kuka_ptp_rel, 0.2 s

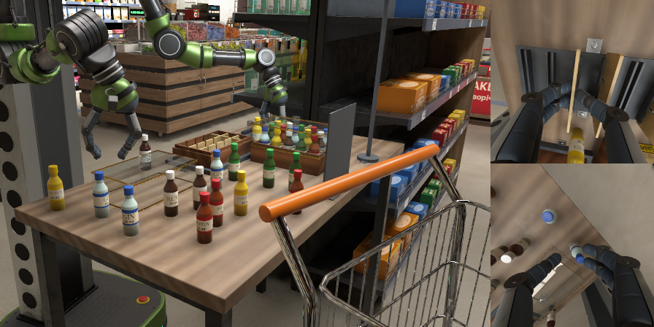R joints 22 -6 116 27 -93 124, 422 -322 1004, -12 -10 -99, -76 -63 16, 32, tips 0 -25 146, 12 24 147, -12 24 147. L joints 37 15 72 27 -66 126, 502 497 890, -12 2 -99, 98 -19 -12, 2, tips 0 11 145, 12 -7 147, -12 -8 147. Torso joints 788. Base. Camera 1004 -1033 1283, -35 88 -32, 93 37 3

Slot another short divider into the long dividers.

R: GRIP(32.5)
L: PTP_REL {A1 -0.14, A2 -0.40, A3 2.89, A4 -0.65, A5 -2.19, A6 1.07}
L: GRIP(0.0)
L: SET_thumb({thumb_x 0.0, thumb_y -4.8, thumb_z -3.6})
L: SET_index({index_x 0.0, index_y 4.0, index_z -2.5})
L: SET_middle({middle_x 0.0, middle_y 3.5, middle_z -2.8})
